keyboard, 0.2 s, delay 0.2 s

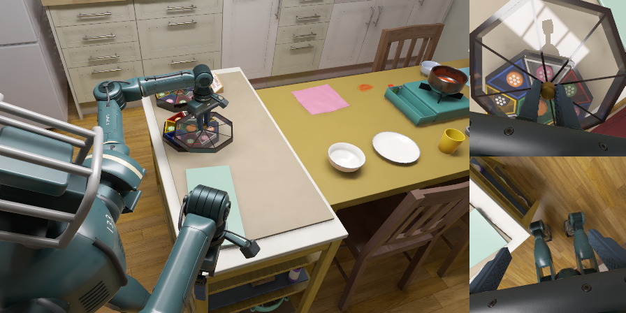R -19 684 368, 0 100 0, -18 0 -98, 110. L -71 839 1020, 1 100 -1, -68 0 -73, 20. Base. Camera 937, 4 70 72, 100 -5 0

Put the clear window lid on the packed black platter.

L> a16 f3 w15 x19
